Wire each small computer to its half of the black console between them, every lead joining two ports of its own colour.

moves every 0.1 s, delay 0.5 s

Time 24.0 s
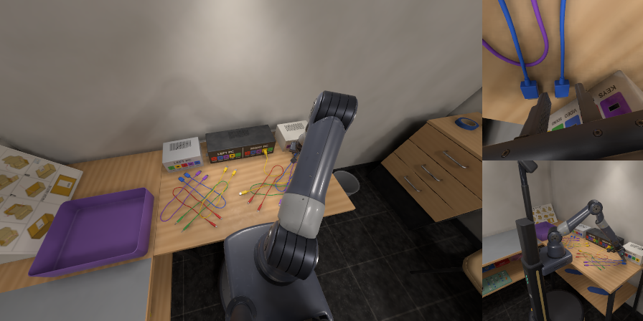C553 R584689405515589544406500533037e560566337 E488553

R500501499
hold
hold
hold
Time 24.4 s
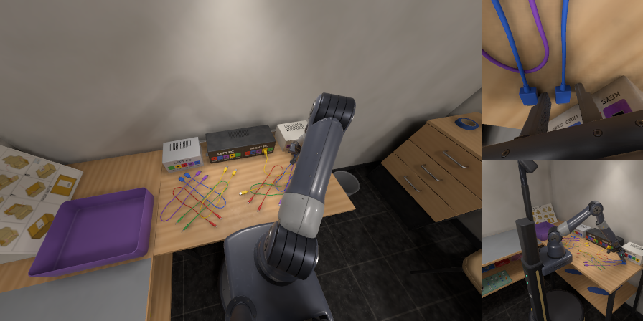C553 R584691405515588544406500533037e560567338 E488553

hold
hold
R500490499
R499478499500499500500
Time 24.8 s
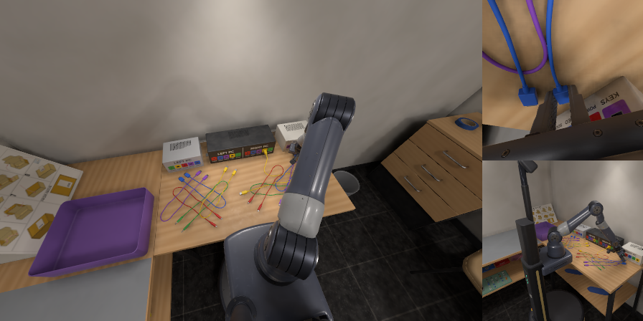C553 R584691405515588544406500533019e560567338 E488553

R494464498500495500500
R485459496500491500500
R470469493500489500500
R456484490500488500500
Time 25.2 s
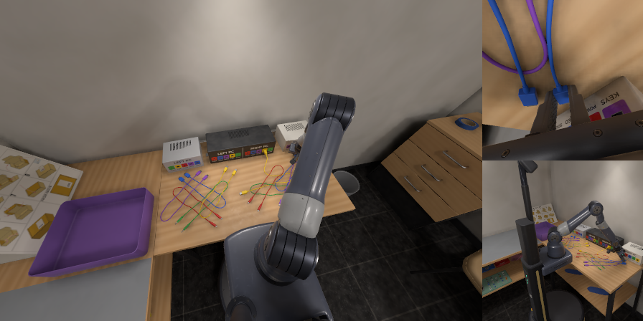C553 R584691405515588544406500533019e560567338 E488553

R450494488500488500500
R448497487500488500500
R449499487500489501500
R448500487500489501500
